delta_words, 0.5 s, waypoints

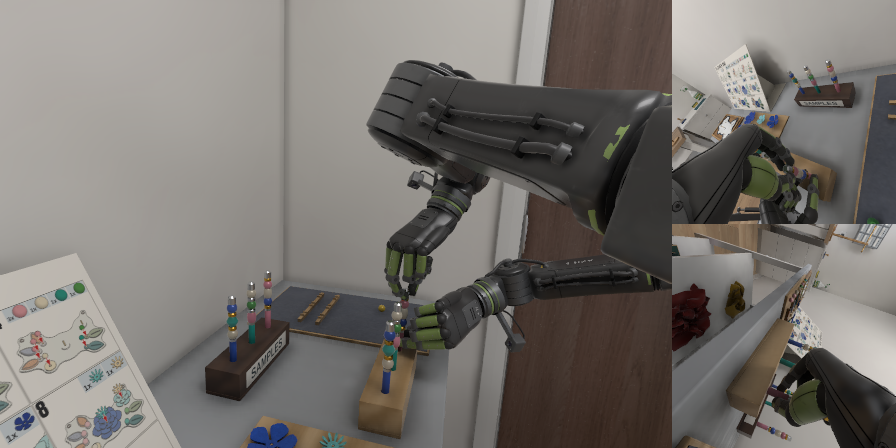R 123 335 643, -89 37 27, -29 -1 -96, 1, tips 15 34 124, 16 55 125, 7 45 62, -10 43 56, -22 41 51. L 124 248 648, -1 100 0, 84 1 55, 8, tips 15 -35 125, 24 -57 126, 6 -58 126, -10 -41 66, -22 -39 60. Base. Camera 404, 1 21 98, 100 -3 0

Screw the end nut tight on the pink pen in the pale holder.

R right 1 close 1t502515495i503485494m500500500r500500500l501500500 L left 1 away 1 cw 9 close 8t501487496i499507498m500506497r500500497l501499498 B500500500
